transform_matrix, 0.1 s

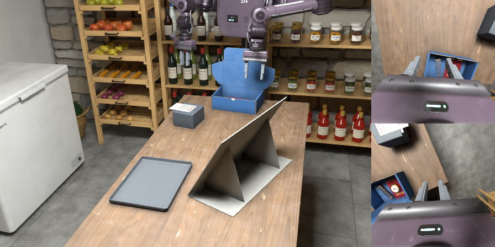R 449 -171 1057, 14 1 -99, -15 -99 -3, 25. L 469 216 1039, 22 2 -98, 20 -98 3, 63. Base. Camera 2157 848 1694, -76 -47 -45, -49 87 -6
right matrix: 0.979 -0.149 0.142 0.449 -0.152 -0.988 0.008 -0.171 0.139 -0.029 -0.990 1.057; gripper: 0.025
left matrix: 0.955 0.202 0.218 0.469 0.204 -0.979 0.016 0.216 0.216 0.029 -0.976 1.039; gripper: 0.063
base: 0.000 0.000 0.000

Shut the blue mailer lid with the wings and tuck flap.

right matrix: 0.918 -0.387 0.088 0.429 -0.390 -0.920 0.026 -0.151 0.071 -0.058 -0.996 1.066
left matrix: 0.891 0.424 0.163 0.442 0.430 -0.903 -0.005 0.227 0.145 0.074 -0.987 1.049
